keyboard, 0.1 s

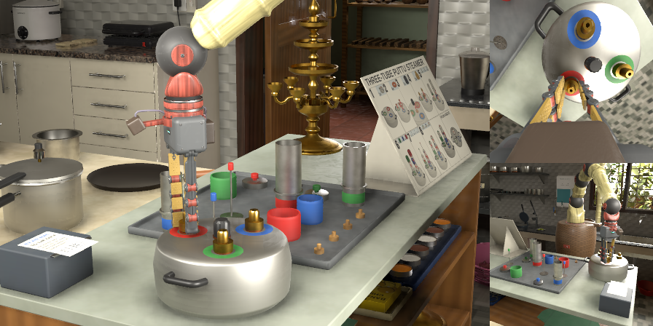R -101 446 1295, 1 100 -1, 32 -1 -95, 30. Base. Camera 571, 0 26 96, 100 1 0

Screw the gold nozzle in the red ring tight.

> z15
